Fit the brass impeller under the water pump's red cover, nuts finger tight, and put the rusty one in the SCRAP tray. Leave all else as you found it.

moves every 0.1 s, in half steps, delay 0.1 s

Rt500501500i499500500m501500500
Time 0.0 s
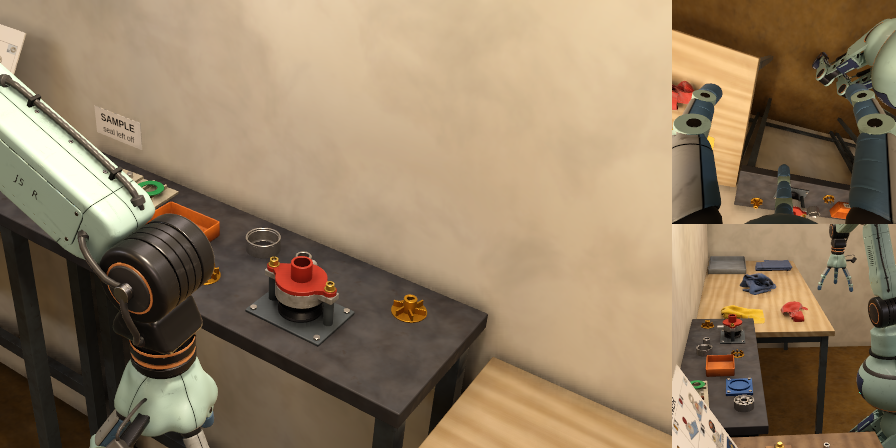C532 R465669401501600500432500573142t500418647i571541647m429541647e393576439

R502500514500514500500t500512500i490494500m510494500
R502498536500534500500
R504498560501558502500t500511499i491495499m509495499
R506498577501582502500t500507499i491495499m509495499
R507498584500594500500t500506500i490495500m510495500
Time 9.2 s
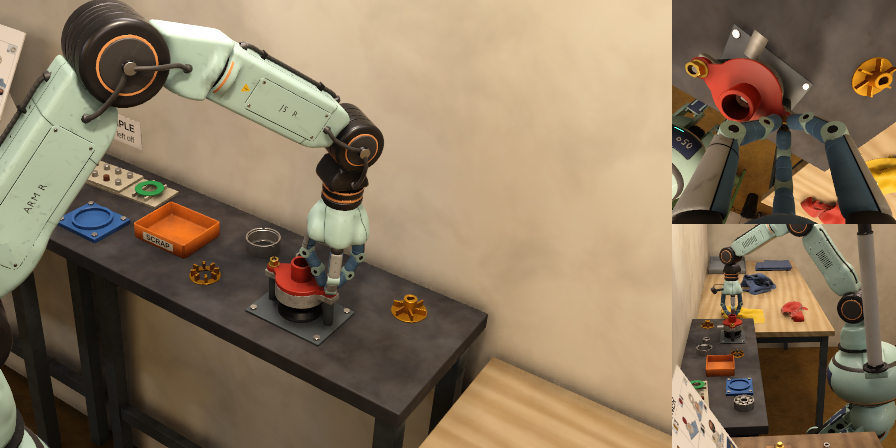C532 R506692516494600504592507461007t500488646i510506646m490505646e440589479

R498498501507390496500
R498500501507390496500
R498498501506390498500
R498498501506388498500
R498500501507388496500
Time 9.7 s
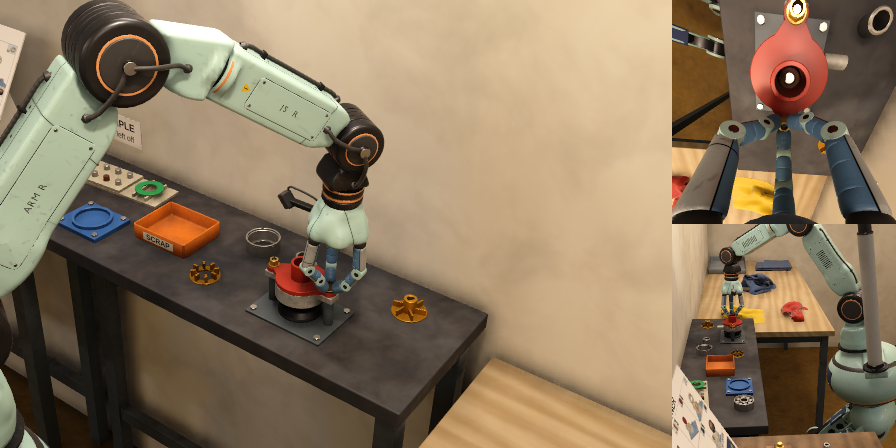C532 R506692516494600504586503552007t500488646i510506646m490505646e440589479

R498498501507390496500
R498498501506388498500
R498500501506390498500
R497498500507390496500
R497498500507388496500
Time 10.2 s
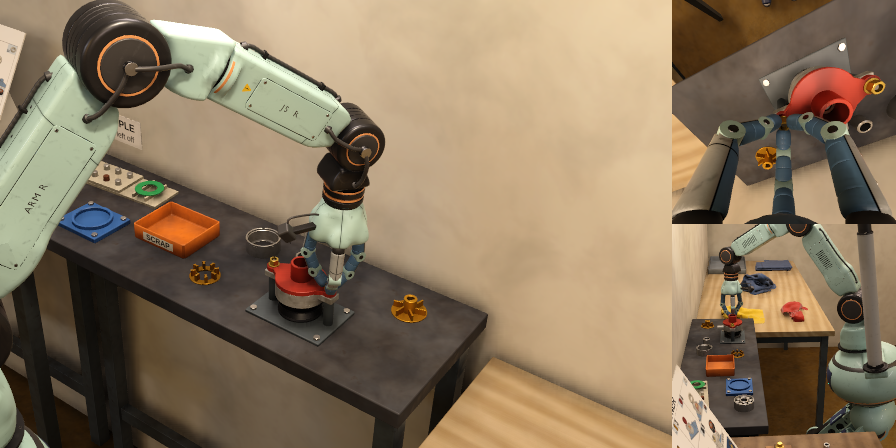C532 R506692516494600504486495599007t500488646i510506646m490505645e440590479

R497500500507388496500
R497498500507390496500
R497498500506388495500
R497500500505388496500
R499498498504414499500t500507497i492494496m509495495
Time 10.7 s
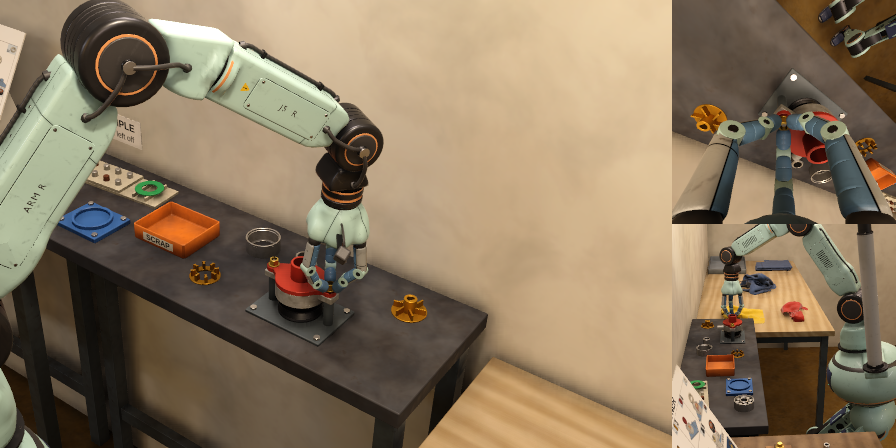C532 R506691516495600504407494536007t500488646i510506646m490505645e440589479

R499498498503458500500t500501500i499500500m500500501
Rt500498500i502501500m498501500
Rt500496500i503502500m497502500
hold
Ri502501500
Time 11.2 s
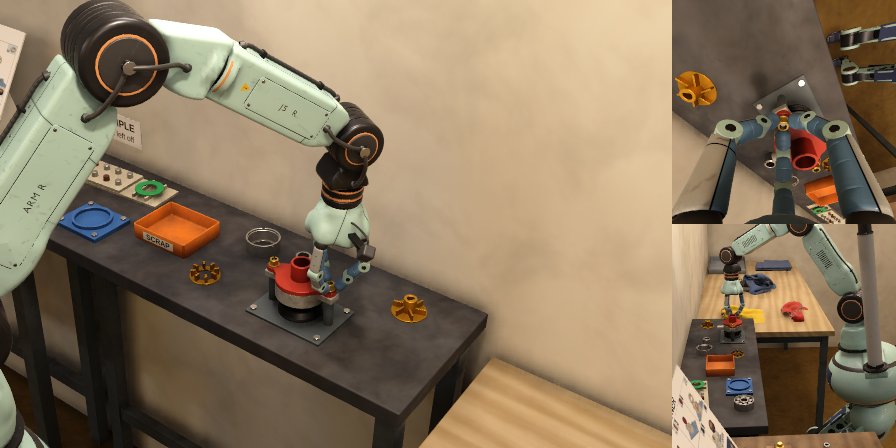C532 R506691516494600504401494508013t500485646i513507646m487506646e440589479

Rm499501500
Rt500499500i501501500m498501500
R501494502500510500500i502501500m498502500
R501484502498526501500
R500482500496554501500t500499500
R500490500494588502500
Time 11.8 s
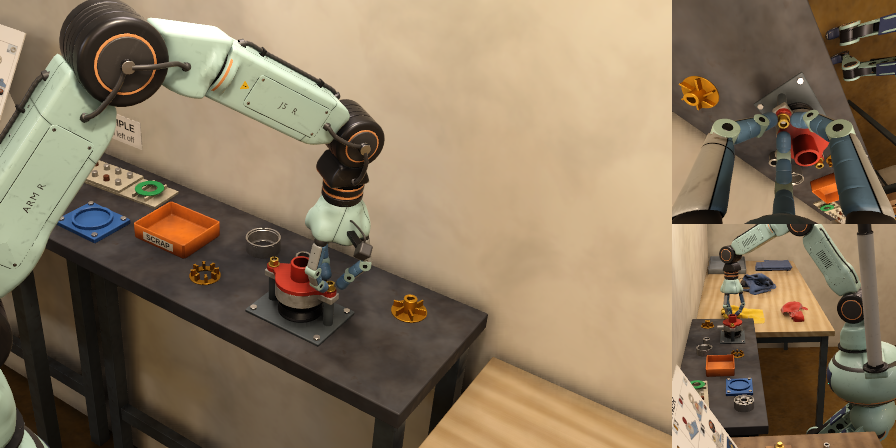C532 R506690516494600504402493517019t500483646i515509646m485508646e439589479

R500498500493608504500
R500502500493616504500
R500502500493616504500
R500500500493618504500
R500500500493616504500
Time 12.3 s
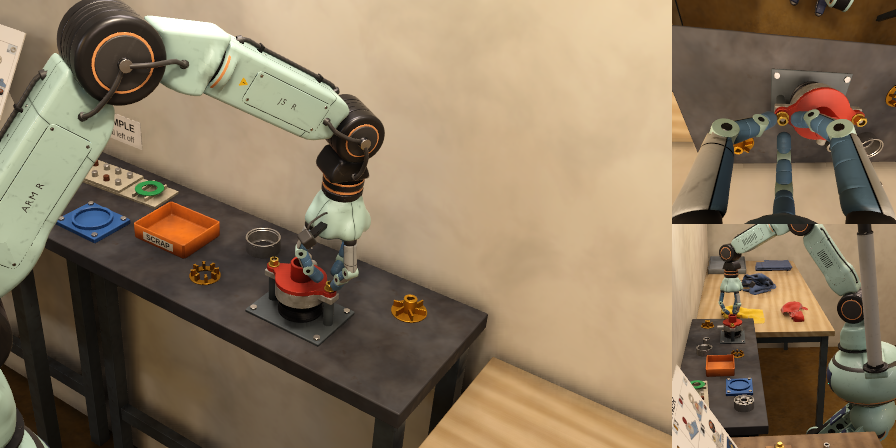C532 R506688516494600503461495592020t500482646i516509646m484509646e439589479

R500500500493618504500
R500500500493618504500
R500500500493618504500
R500500500494616502500
R500500500494618502500
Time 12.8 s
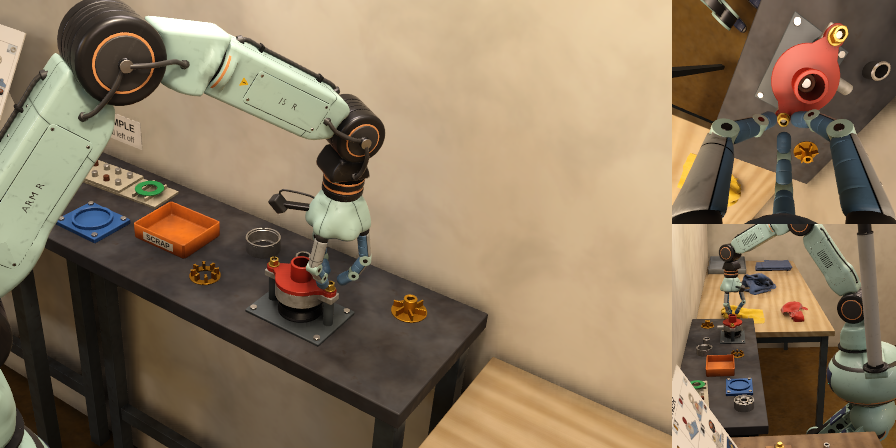C532 R506688516494600503565501576020t500482646i516509646m484509646e439589479

R500500500494616505500
R500500500494618505500
R500500500493620504500
R500500500493616504500
R500500500493618504500
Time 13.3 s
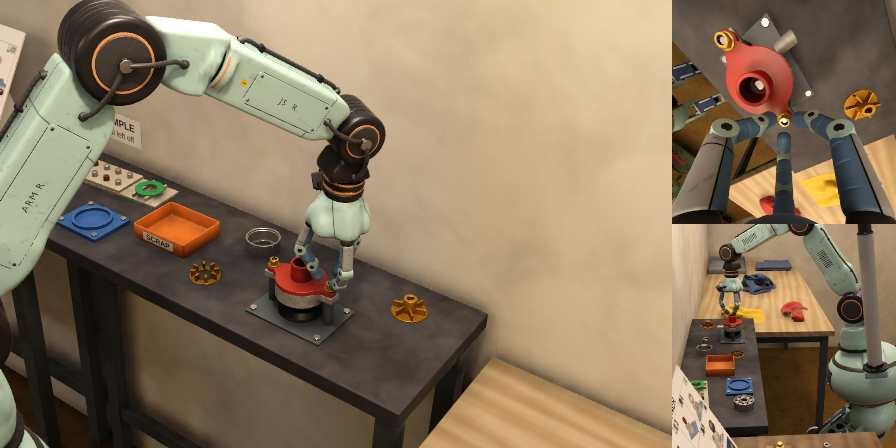C532 R506688516494600504596507474020t500482646i516509646m484509646e439589479

R500500500493616504500
R500500500493616504500
R500500500493618504500
R500500500493616504500
R500500500493616504500
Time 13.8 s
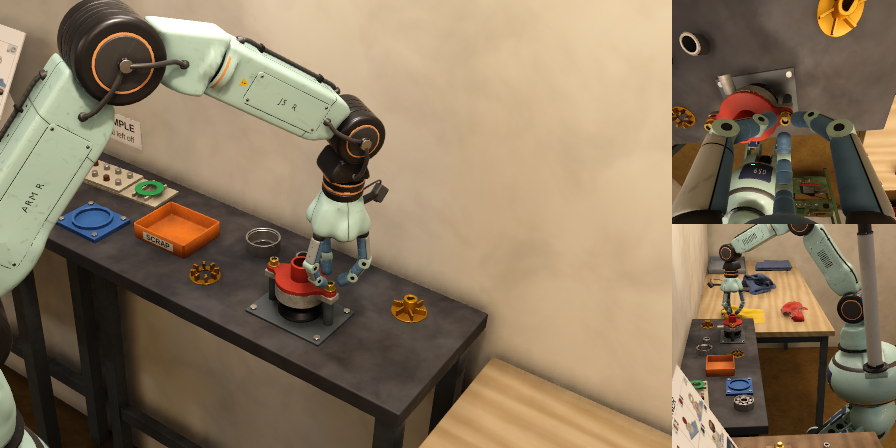C532 R506688516494600504518505402020t500482646i516509646m484509646e439589479

R500506500494600502500
R500518500496568501500
R500518500497540500500t500504500i497498500m504498500
R500508500
R500502500500502500500t500504500i497498500
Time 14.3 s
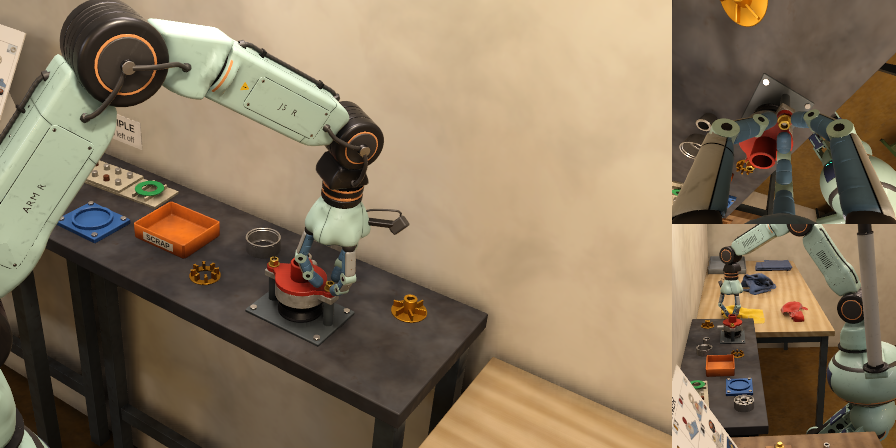C532 R506691516495600504444500417019t500483646i515509646m485509646e440589479

R500500500t500504500i496498500m504498500
Rt500504500m504498500
Rt500499500i499499500m504498500
Rt500503498i496498498m504498498
Rt500509495i489493493m510494493
Rt500512495i487492492m512493492
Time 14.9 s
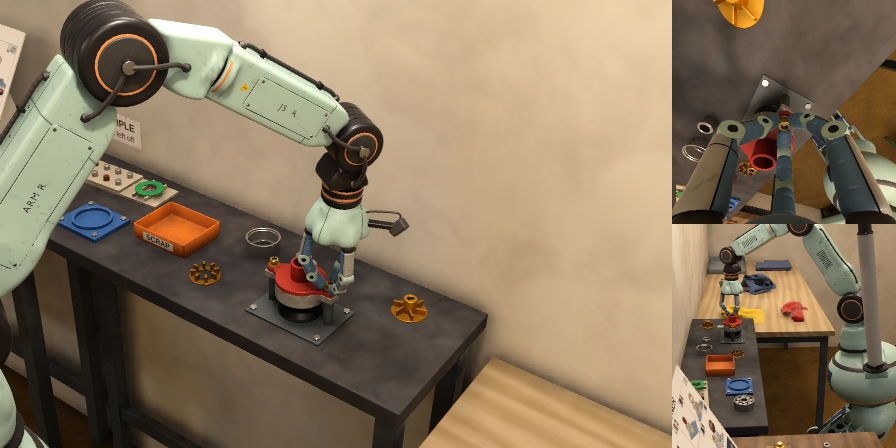C532 R506691516495600504443500418009t500487646i511506646m490506646e440589479

hold
Rt500510495
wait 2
R500500500503452500500t500508496i489493494
R500498500506404498500i490494494m510494494
R499498498507386496500
R500500500507386496500t500509495i489492493m512493493
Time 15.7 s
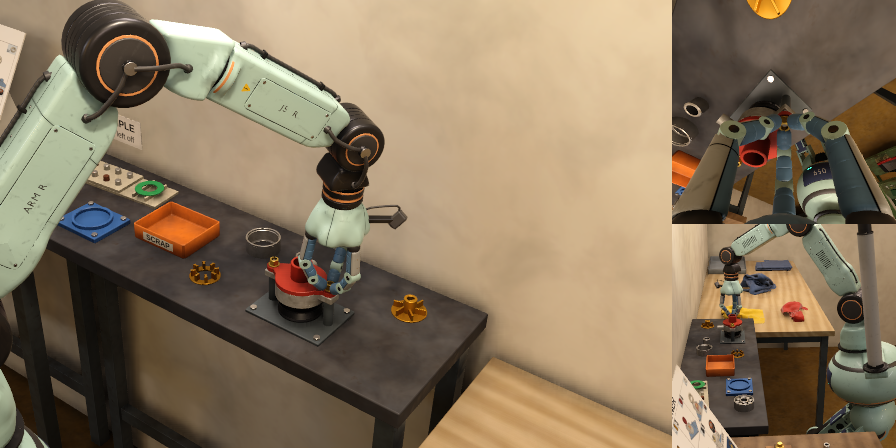C532 R506691516494600504475502403008t500488646i511507646m490506646e440589479

R500500500507386496500t500510495i488492493
R500498500507386496500m513493492
R500498500507386496500
R500500500507386496500
R500500500507384496500
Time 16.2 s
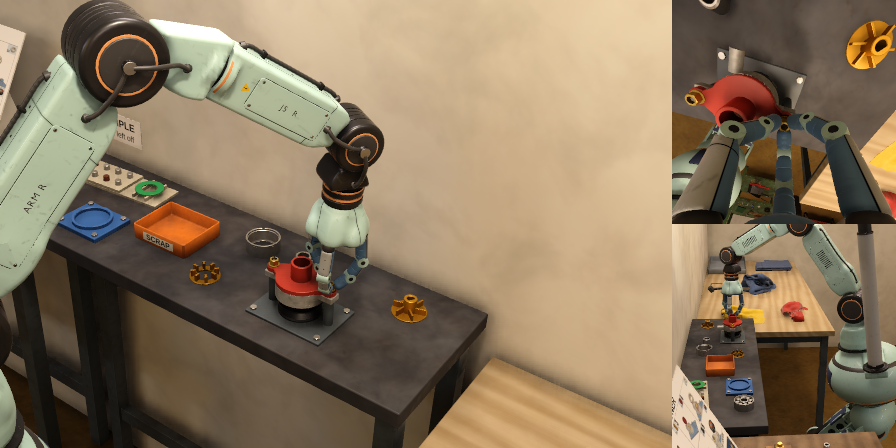C532 R506691516494600504574507433008t500488646i511507646m490506646e440589479

R498498501507386496500
R498498501507386496500
R498500501507384496500
R498500501506386495500
R498498501506386495500
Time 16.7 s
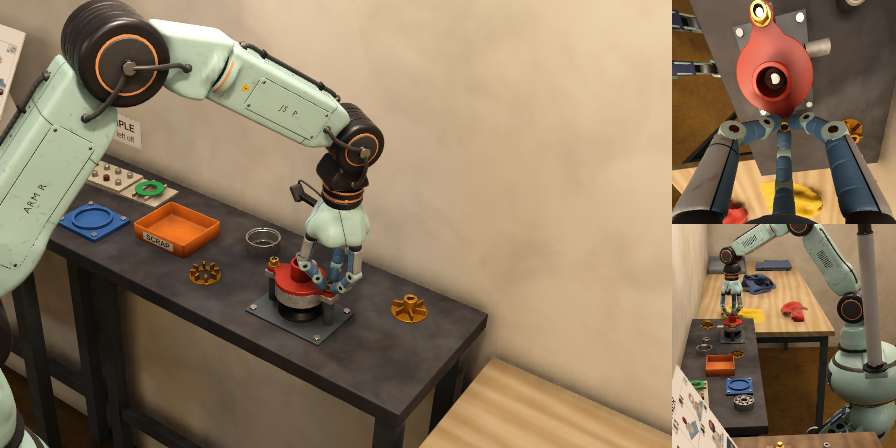C532 R506691516494600504593504536008t500488646i511507646m490506646e440589479

R498498501506386498500
R498500501506386498500
R498500501505386496500
R498498501505386496500
R498498501505386496500i490491493m513494493
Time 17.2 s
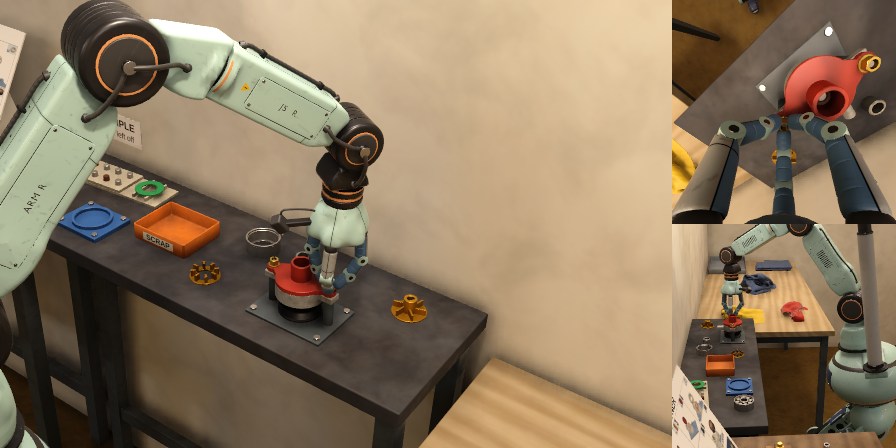C532 R506691516495600503512497599008t500488646i510507646m490506646e440589479

R498500501505386496500
R497500500506386498500
R497498500506384498500
R497498500506386498500
R497500500505394496500t500507497i492494495m510495495
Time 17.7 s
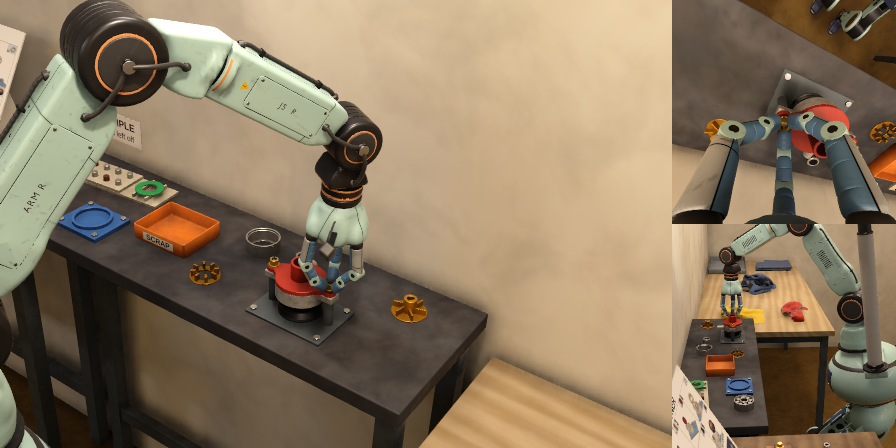C532 R506691516495600503424495565008t500488646i511506646m490506646e439589479

R497500500503434497500t500503499i497498499m503498499
Rt500499500i501501500m499501500
R500500500t500497500i503502500m497502500
Rt500497499i503502499m497503499
R500500500500500500500
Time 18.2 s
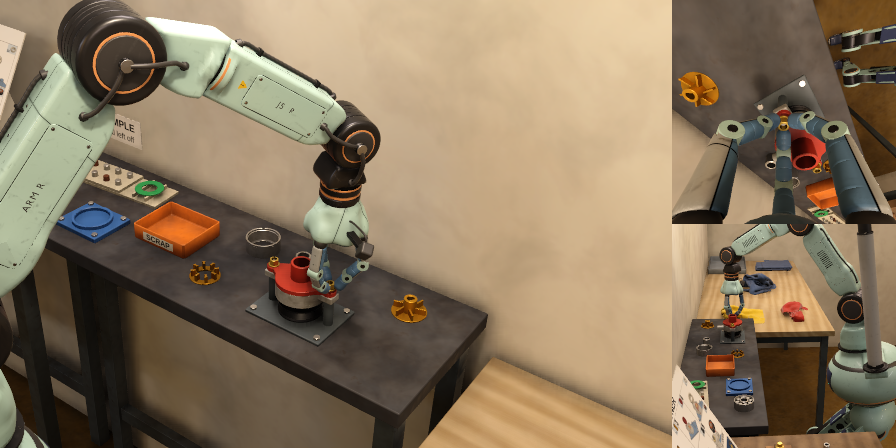C532 R506691516496600503400496508012t500486647i512507646m488506646e439589479

Rt500498500i502501500m498501500
Rm498501501
R500498500500504500500
R500490500498518501500
R500480500498536501500t500499500
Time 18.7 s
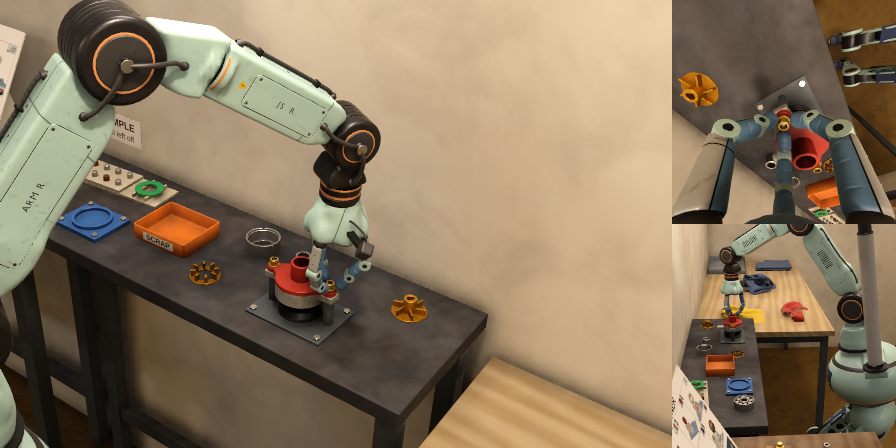C532 R506691516496600503400496509018t500483646i515508646m485508646e439589479

R500484500497570503500i501501501
R500494500494602502500
R500500500494616502500
R500502500496616501500
R500500500494618502500
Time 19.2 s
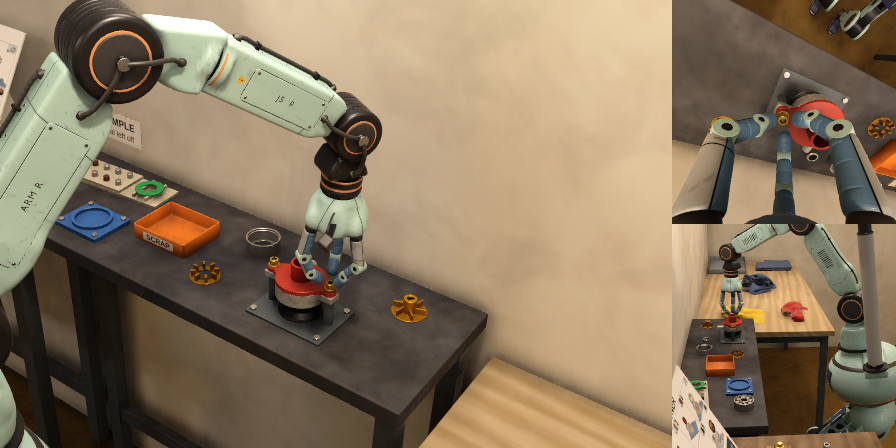C532 R506688516496600502432495574019t500482646i515509647m485509646e438588479

R500500500495618504500
R500500500495618504500
R500500500494618502500
R500500500494616502500
R500500500494618502500
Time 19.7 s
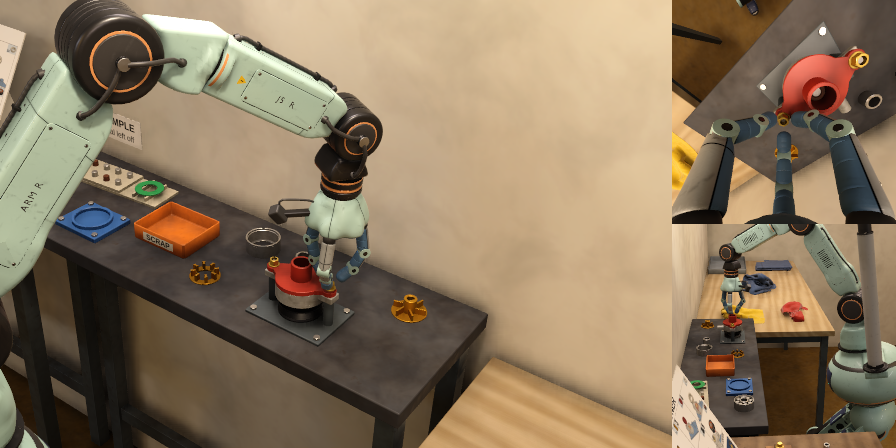C532 R506688516496600503537499593019t500482646i515509647m485509646e438588479

R500500500494618502500
R500500500496616501500
R500500500496618501500
R500500500495618504500
R500500500495616504500
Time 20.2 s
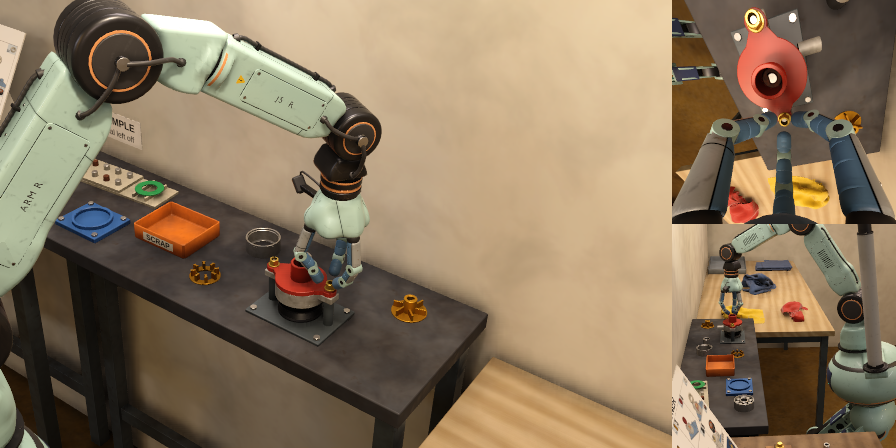C532 R506688516496600503600504507019t500482646i515509647m485509646e438588479

R500500500494616502500
R500500500494618502500
R500500500496618501500
R500500500496620501500
R500500500494618502500
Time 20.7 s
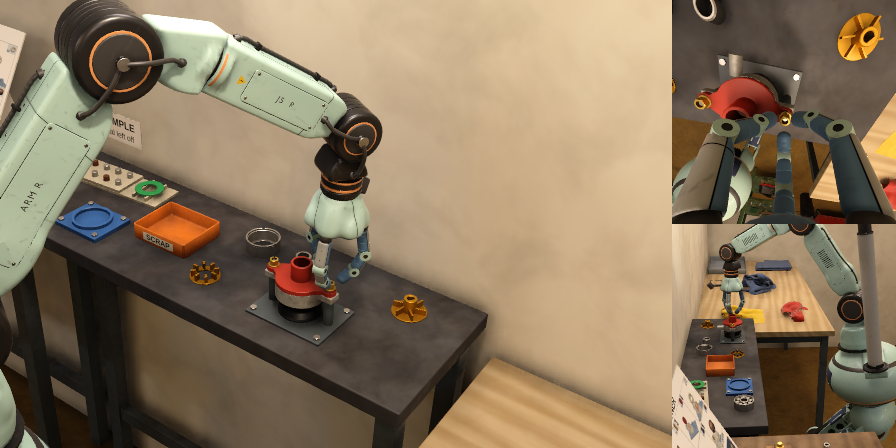C532 R506688516496600503550505413019t500482646i515509647m485509646e438588479

R500500500494618502500
R500502500494612502500
R500512500497584503500
R500520500498550501500t500505500i496497500m504498500
R500516500498526501500
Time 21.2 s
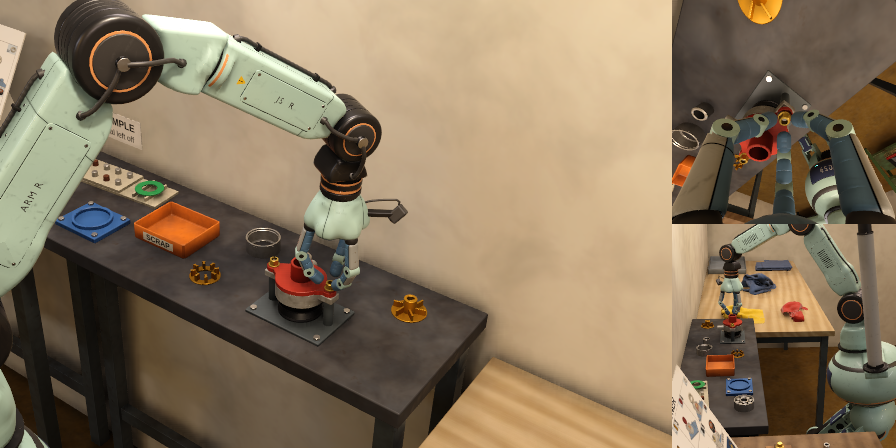C532 R506689516496600503453501412019t500482646i515509647m485509646e439588479

Ri495497500m504497500
Rt500505500i495497500m504497500
Rt500499500i499500500m504497500
Rt500502499i496498498m503499499
Rt500506497i491495495m507496496
Rt500509496i489493494m510495494
Ri489494494
Rm509495494
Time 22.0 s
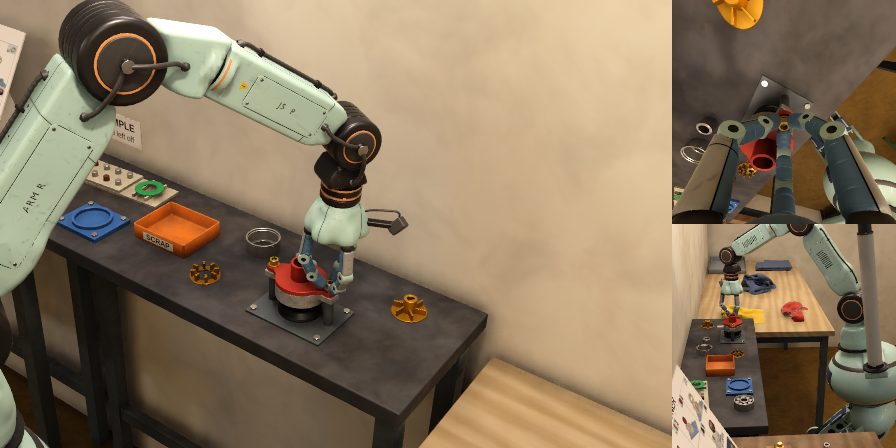C532 R506691516496600503443500418008t500488646i511506647m490506646e439589479

Ri490494494
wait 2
R500498500503452497500
R500498500505402496500
R500500500505388496500
R500500500503386497500t500509495i489492493m512494493
R498498501504386499500t500510495i488491493m513493493
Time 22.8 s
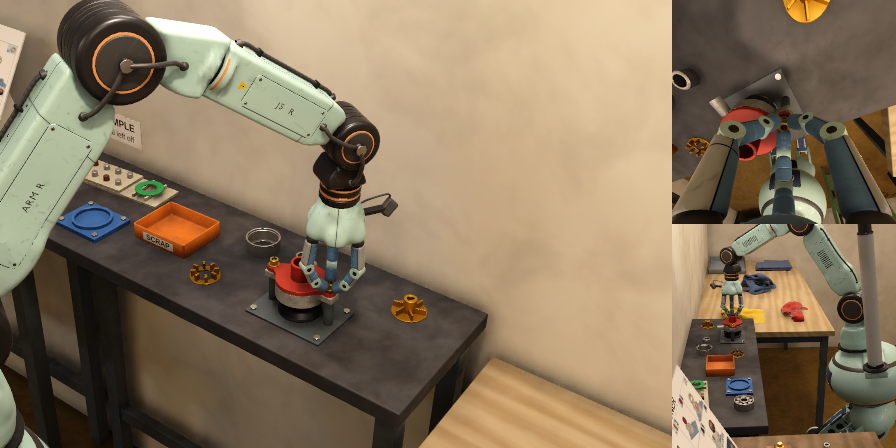C532 R506691516497600503507503400008t500488646i510507647m489506646e439589479

R498498501504384499500i487491492m514493492
R500498500505386496500
R500498500505386496500
R500498500504384499500
R500500500503388500500
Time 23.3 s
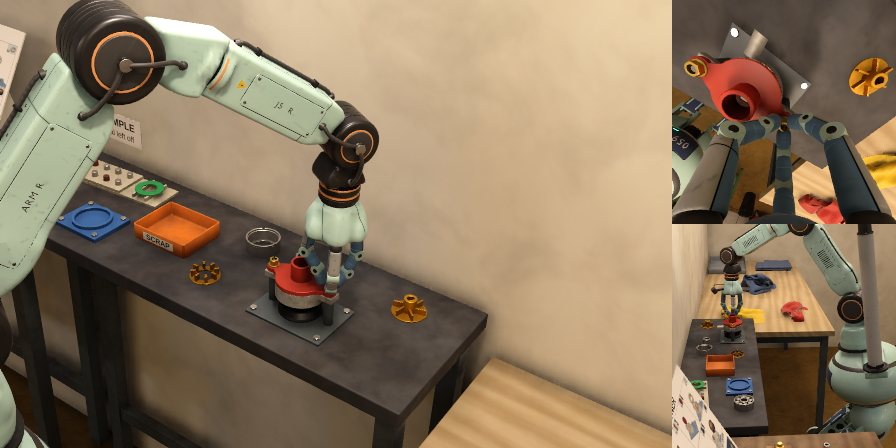C532 R506691516497600503592504461008t500488646i510506647m490506646e439589479

R498498501503386497500
R498498501503386497500
R498500501503386497500
R500498500504386499500
R500498500503386500500
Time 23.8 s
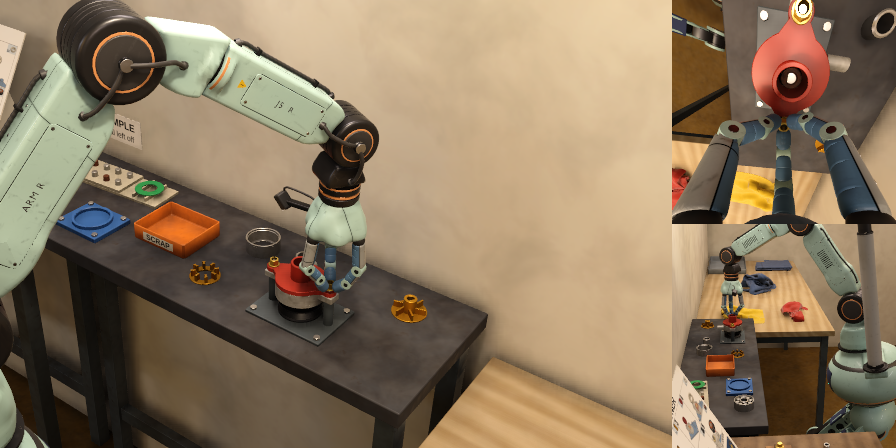C532 R506691516497600502577501564008t500488646i510506647m489505646e439589480

R498500501502386499500t500510495i488490492m514494492
R498498501503386497500
R500498500503386497500
R500500500503384497500
R498498501502384499500
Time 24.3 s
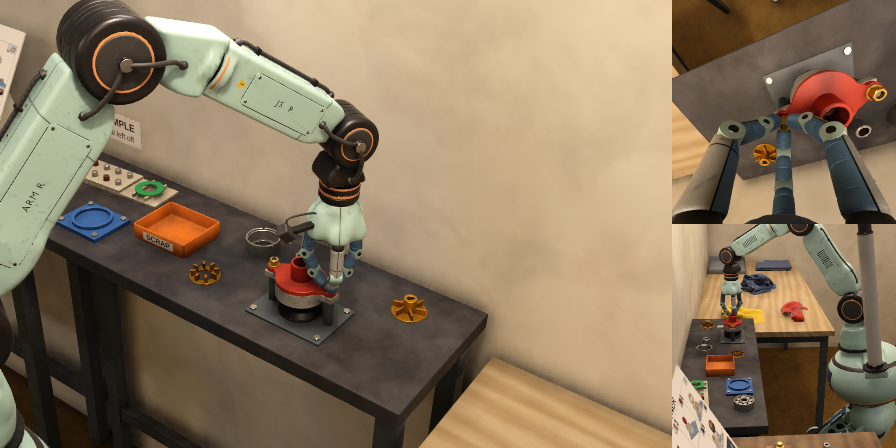C532 R506691516498600501479498598008t500488646i511506647m490506646e439589480

R499498498502386499500
R500500500502386499500
R500498500502386499500
R500498500502396499500t500508496i490493494m509495495
R500500500502434499500t500503498i497498498m503498498
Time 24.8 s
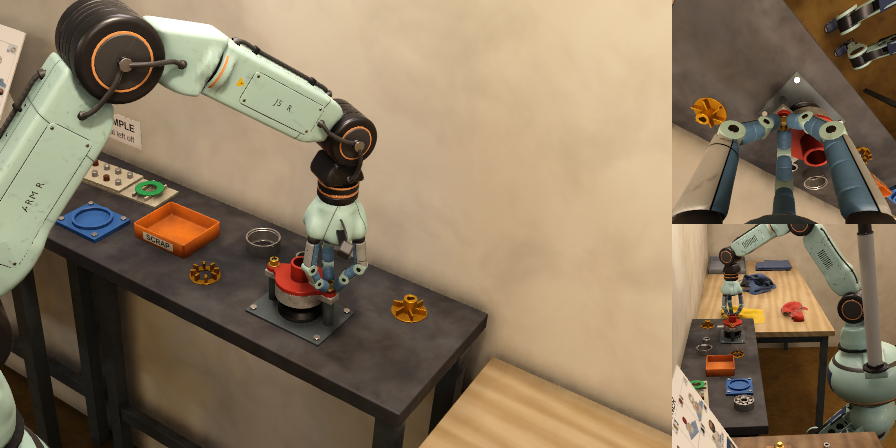C532 R506691517498600501404498528008t500488646i511505647m490506646e439589480

Rt500499500i501500500m499501500
R500498500500496500500t500497500i503501500m497502500
Rt500496500i504502500m496502500
R500500500
hold
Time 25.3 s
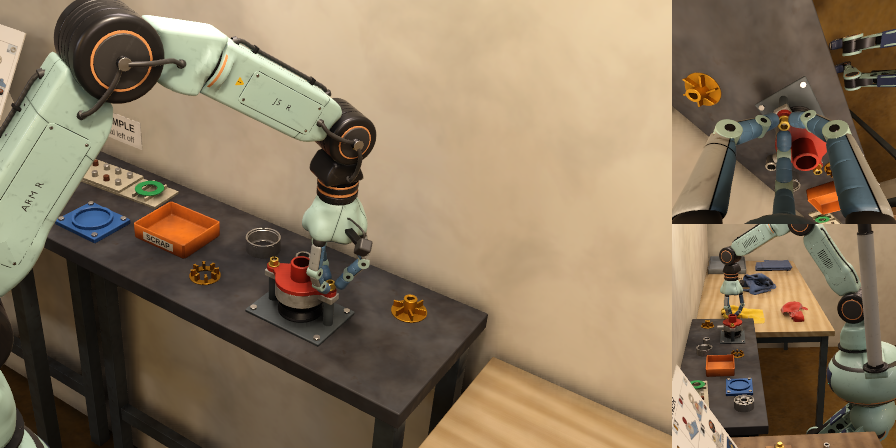C532 R506691517499600501400499508015t500484646i514507647m487508646e438588480

Rt500499500i501501500m499501500
R500498500500504500500m499501500
R500488500500518500500t500499500
R500480500500536500500
R500486500498570501500
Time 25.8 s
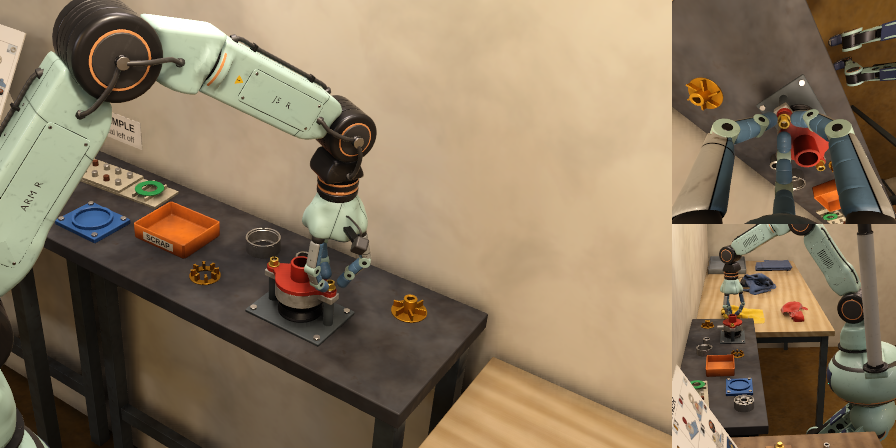C532 R506689517499600501402499518019t500482646i516508647m485509646e438588479

R500494500498602501500
R500500500498614501500
R500500500497618500500
R500500500497618500500
R500500500498616501500
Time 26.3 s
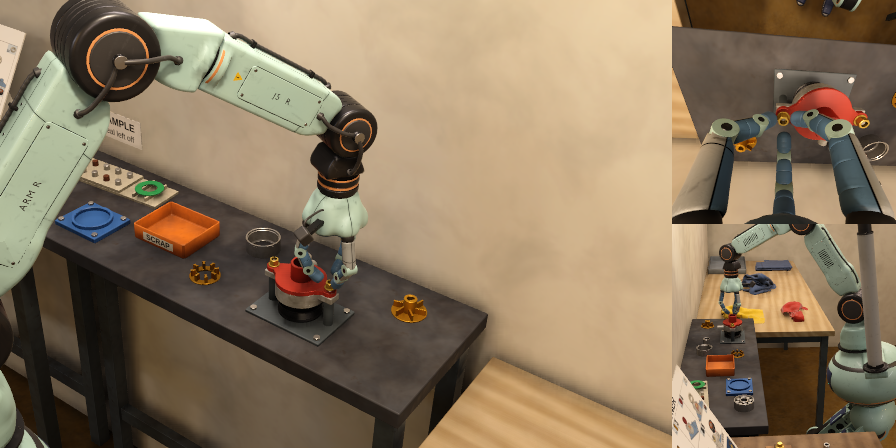C532 R506688516499600501460499592020t500482646i516508647m485509646e437588479

R500500500498618501500
R500500500497618500500
R500500500497616500500
R500500500498618501500
R500500500498620501500
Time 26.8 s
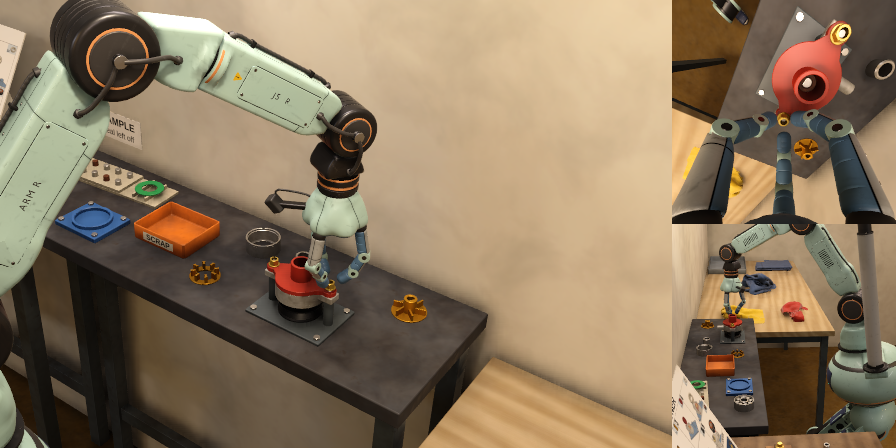C532 R506688517498600501565501576020t500482646i516508647m485509646e437588479

R500500500498618501500
R500500500497618500500
R500500500497616500500
R500500500497618500500
R500500500498618501500
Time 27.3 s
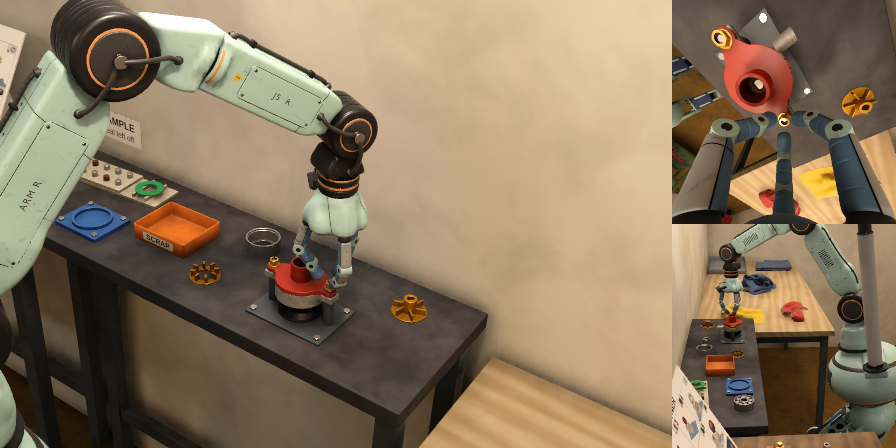C532 R506688517498600501597502474020t500482646i516508647m485509646e437588479

R500500500500620500500
R500500500497620500500
R500500500497618500500
R500500500497618500500
R500500500498618501500
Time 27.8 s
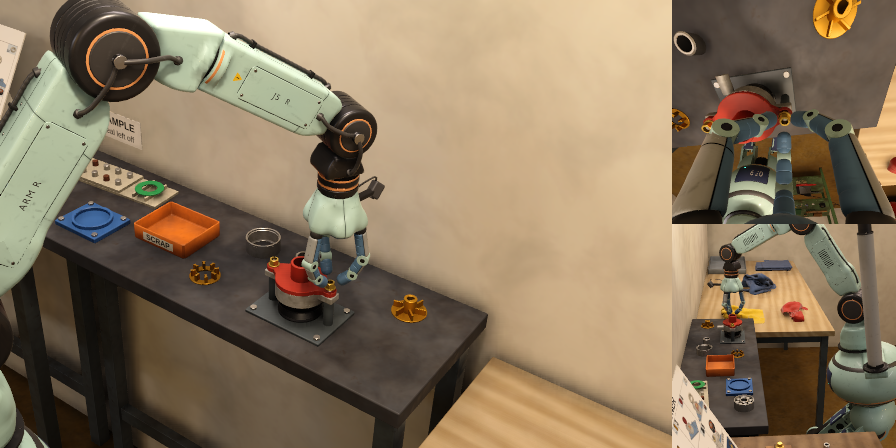C532 R506688517499600501518501402020t500482646i516508647m485509646e437588479

R500502500498612501500
R500512500497584500500
R500520500499552498500t500504500i495497499m504498500
R500514500500524500500
Rt500504500
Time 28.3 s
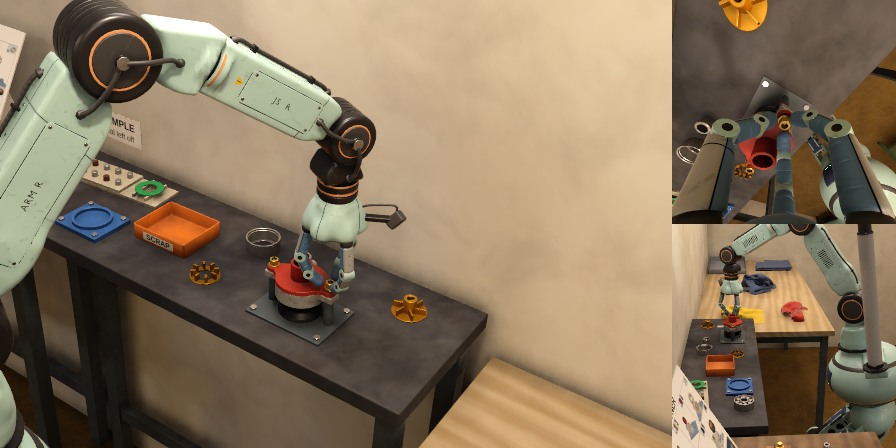C532 R506691517499600501444500417016t500484646i514507647m486508646e438588479

R500500500500500500500t500504500i498499500m504498500
Rt500504500i500501500m504498500
R500500500500500500500t500500499i499500500m500499500
Rt500503498i493496497m505497497
R500502500t500507496i489493494m509494494
hold
Ri491495495m509495495
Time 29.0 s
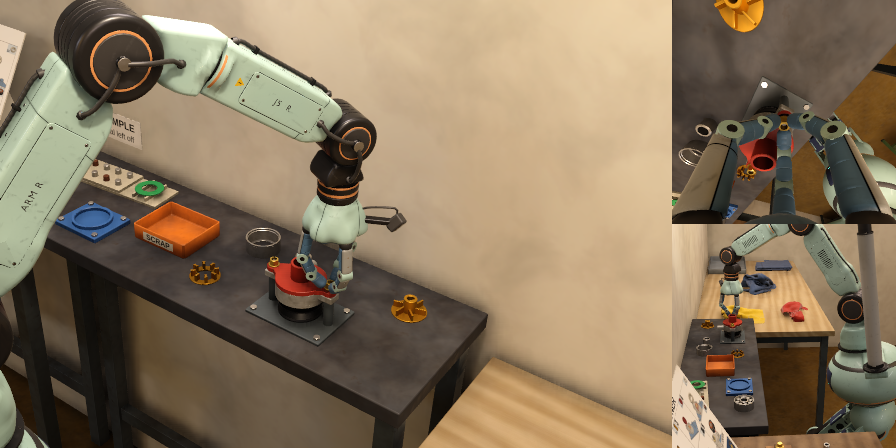C532 R506691516499600501443500418009t500488646i511506646m489506646e438588480

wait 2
R500500500500452500500
R500500500502404499500
R500500500502388499500i490494494
R500500500502386499500t500508497i489493494m511495494
R500500500502386499500t500509496i488492493m512494493
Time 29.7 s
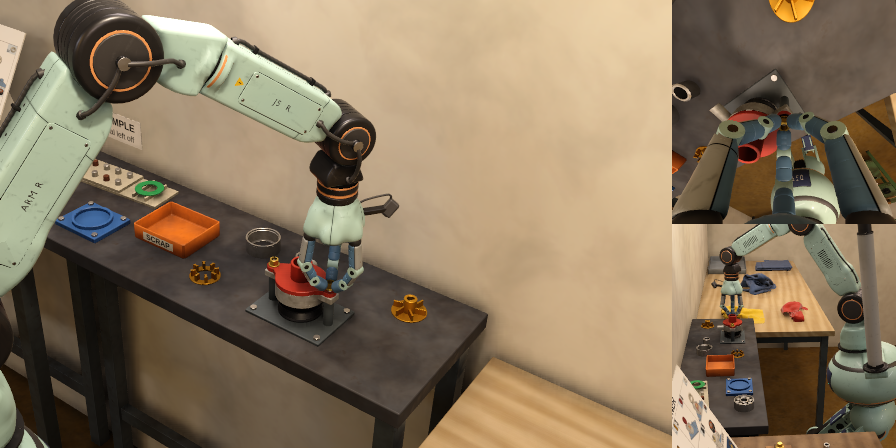C532 R506691516499600501497501400009t500488646i511506646m489506646e438588480

R500500500502386499500i488492492m513494492
R500500500500386500500t500509495
R500500500500384500500
R500500500500384500500
R500498500500384500500
